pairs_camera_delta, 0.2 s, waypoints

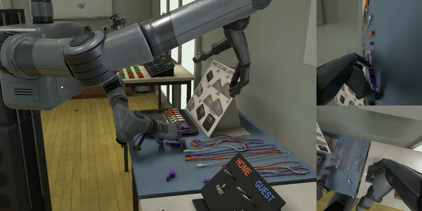R 147 -83 838, -56 61 56, 80 57 18, 96, tips 17 -13 122, 29 106 123, 6 107 125, -18 107 121. L 58 148 1331, 23 41 88, -97 5 22, 52, tips 17 0 123, 28 -92 125, 6 -44 75, -13 -40 66. Base. Camera 558, -1 -95 -30

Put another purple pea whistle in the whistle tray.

R: position x=+0 y=+0 z=+0 thumb thumb_x=+0 thumb_y=+0 thumb_z=+0 index index_x=+0 index_y=+0 index_z=+0 middle middle_x=+0 middle_y=+0 middle_z=+0 ring ring_x=+0 ring_y=+0 ring_z=+0 | L: position x=+0 y=+0 z=+0 rotation rx=+0.0 ry=+0.0 rz=+0.0 grip=-9 thumb thumb_x=+0 thumb_y=-9 thumb_z=+0 index index_x=-1 index_y=+9 index_z=+0 middle middle_x=+0 middle_y=+0 middle_z=+0 ring ring_x=+0 ring_y=+0 ring_z=+0 | base forward=+0 left=+0 turn_left=+0.0
